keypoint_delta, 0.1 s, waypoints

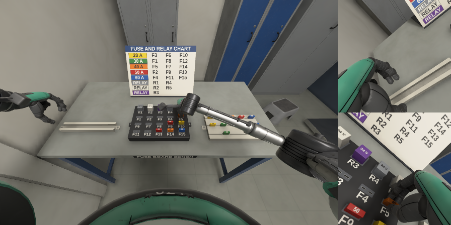R 63 495 393, 4 100 2, -2 -2 100, 3, tips 14 39 125, 23 57 125, 5 57 126, -10 43 56, -22 42 51. L -447 370 296, 0 100 0, -1 0 -100, 47, tips 15 -15 124, 24 -78 126, 7 -78 125, -10 -40 66, -22 -39 60. Base. Head 0 49. Camera 555, 0 77 64, 100 0 0

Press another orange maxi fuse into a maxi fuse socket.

R501500500500501505500501496t500499500i500501500m500501500r500500500l500500500 L500500500501500496500500505t500500500i500500500m500500500r500500499l500500500 B500500500 E501499
